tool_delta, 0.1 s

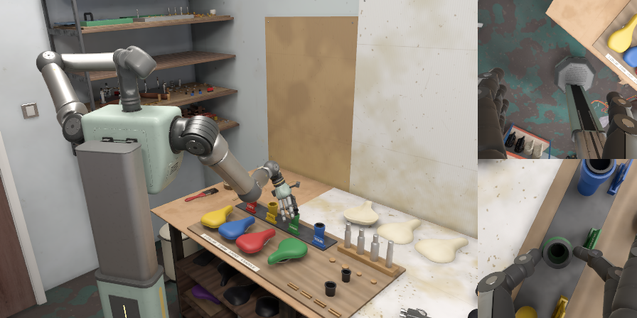R 216 957 1736, 43 88 -19, -35 -3 -94, 40, tips 0 -30 144, 23 97 134, 0 28 146, -23 96 135. L -517 522 1824, 0 100 0, 96 0 -29, 126, tips 0 76 145, 23 -74 147, 0 -74 147, -23 -74 147. Base. Camera 1059, -2 36 93, 100 5 0

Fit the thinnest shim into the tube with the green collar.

R504500493500500500501t500500500i500504496m500501500r500506494 L500500500 B500500500
